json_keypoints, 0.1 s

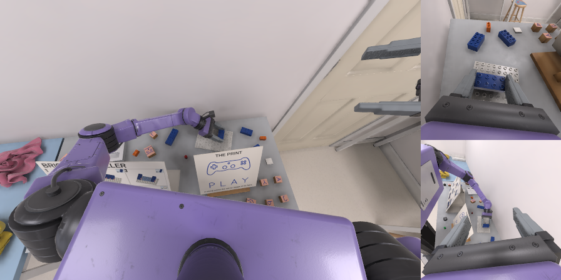R 373 -254 529, 21 90 -39, 91 -4 41, 94. L 481 4 42, -2 -79 -61, -100 2 0, 62. Base. Head 8 64. Camera 111 9 728, 43 6 -90, 14 -99 0
{"right": {"points": [347.8, -361.9, 575.3, 321.1, -252.2, 505.2, 425.0, -256.4, 551.8]}, "left": {"points": [483.2, 99.4, 115.1, 440.1, 5.0, 42.0, 522.4, 3.3, 42.1]}, "base": [0.0, 0.0, 0.000], "head": [0.141, 1.118]}

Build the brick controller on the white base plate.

{"right": {"points": [347.7, -361.8, 575.1, 321.0, -252.1, 505.1, 425.0, -256.3, 551.7]}, "left": {"points": [482.3, 99.1, 108.0, 444.1, 4.7, 34.9, 516.6, 3.2, 35.0]}}
